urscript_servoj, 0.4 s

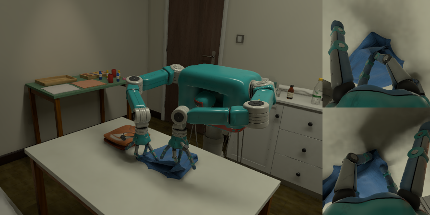R joints 84 29 -83 74 89 -78 -131, 518 -92 14, -2 -1 -100, -98 -20 2, 27, tips 0 -21 123, 93 0 111, 0 20 123, -92 0 112. L joints 85 38 -78 88 -96 82 78, 510 121 67, 7 2 -100, 98 19 7, 0, tips 0 -1 123, 82 0 119, 0 -9 127, -76 0 122. Torso joints 375. Base. Camera 1285 717 655, -70 -63 -33, -68 74 3
servoj([1.4592, 0.5083, -1.4464, 1.2869, 1.5459, -1.3686, -2.2812]) # right
rq_move(200) # right
set_thumb([0.000, -0.021, 0.123]) # right
set_index([0.093, 0.000, 0.111]) # right
set_middle([0.000, 0.020, 0.123]) # right
set_ring([-0.092, 0.000, 0.112]) # right
servoj([1.4754, 0.6685, -1.3605, 1.5323, -1.6671, 1.4378, 1.3611]) # left
rq_move(255) # left
set_thumb([0.000, -0.001, 0.123]) # left
set_index([0.082, 0.000, 0.119]) # left
set_middle([0.000, -0.009, 0.127]) # left
set_ring([-0.076, 0.000, 0.122]) # left
set_torso([0.375])
set_base([0.000, 0.000, 0.0000])

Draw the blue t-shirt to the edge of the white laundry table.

servoj([1.4518, 0.5031, -1.4490, 1.2799, 1.5404, -1.3626, -2.2839]) # right
rq_move(199) # right
set_index([0.097, 0.000, 0.108]) # right
set_ring([-0.094, 0.000, 0.110]) # right
servoj([1.4755, 0.6675, -1.3604, 1.5296, -1.6663, 1.4381, 1.3590]) # left
set_thumb([0.000, -0.014, 0.113]) # left
set_index([0.082, 0.000, 0.120]) # left
set_middle([0.000, 0.018, 0.108]) # left
set_base([0.000, 0.000, 0.0001])
